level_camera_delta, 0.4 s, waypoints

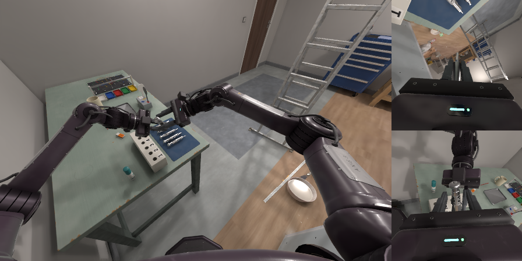R -150 371 420, -91 41 -12, -29 -39 87, 46. L -148 427 447, 81 50 31, -6 -46 88, 18. Camera 629, 0 71 70, 100 0 0

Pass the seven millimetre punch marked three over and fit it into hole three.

R496502500501500500463 L500499500500500500482
